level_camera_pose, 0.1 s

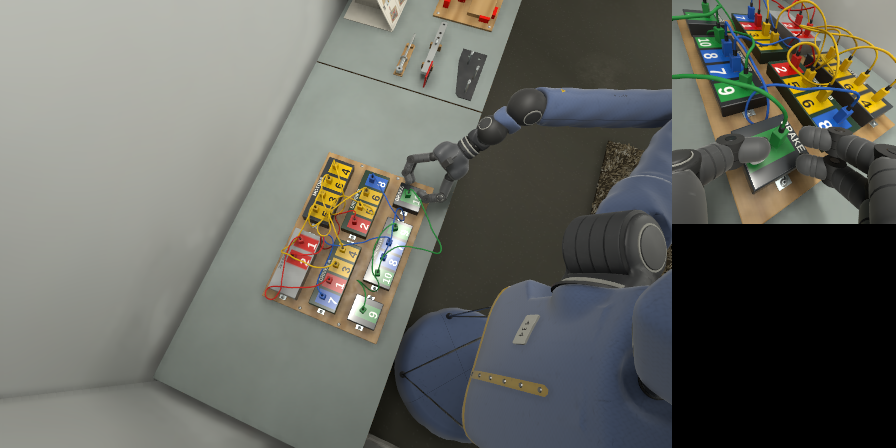R 170 1082 471, -71 61 -34, -55 -20 81, 26, tips 0 -25 159, 15 23 160, -15 23 160. Base. Camera 2005, -5 95 32, 100 5 0
R542771368429561466445480581026t500500500i500500500m500500500 B500500500

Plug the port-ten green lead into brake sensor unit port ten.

R545767372
